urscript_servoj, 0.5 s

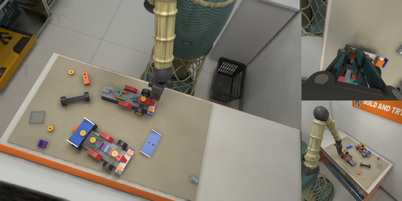R joints 155 -2 18 132 -14 -24 121, 524 -88 91, 0 0 -100, 100 -2 0, 19. Torso joints 604. Base. Camera 1020 -96 1083, -42 -1 -91, -26 96 11
servoj([2.7012, -0.0335, 0.3060, 2.3051, -0.2479, -0.4160, 2.1062])
rq_move(211)
set_torso([0.604])
set_base([0.000, 0.000, 0.0000])

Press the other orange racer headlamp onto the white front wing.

servoj([2.7032, -0.0262, 0.3081, 2.3110, -0.2454, -0.4109, 2.1032])
rq_move(177)
set_base([0.000, 0.000, 0.0002])
